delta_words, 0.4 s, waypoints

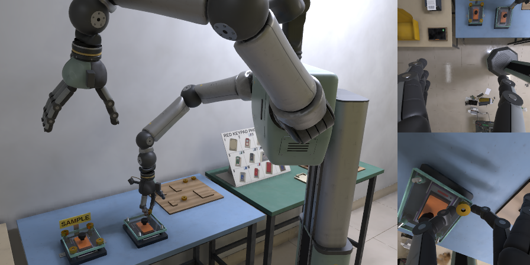R -204 743 1299, 0 100 1, 33 -1 94, 26, tips 0 -23 145, 23 102 130, 0 20 146, -23 101 130. L -264 201 751, -20 97 16, 86 9 50, 126, tips 0 76 145, 23 -74 147, 0 -74 147, -23 -74 147. Base. Camera 1588, 0 29 96, 100 -1 0

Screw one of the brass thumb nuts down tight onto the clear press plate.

R away 1 cw 7 close 19t500507498i500494505m500489496r500496504 L right 0 tipaway 0 B500500500
